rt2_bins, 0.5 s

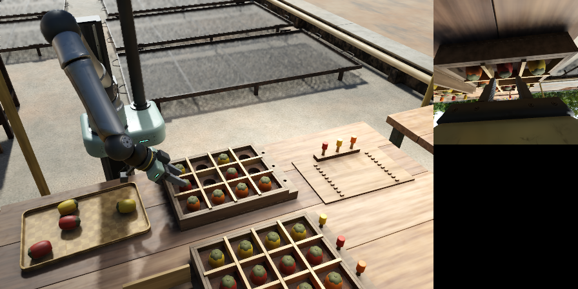R 513 161 87, 2 69 -72, -100 3 0, 43. Base. Camera 1307 -20 802, -75 29 -59, 37 93 -1

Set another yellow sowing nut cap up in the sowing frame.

0 123 40 127 130 127 110 136 128 128 128
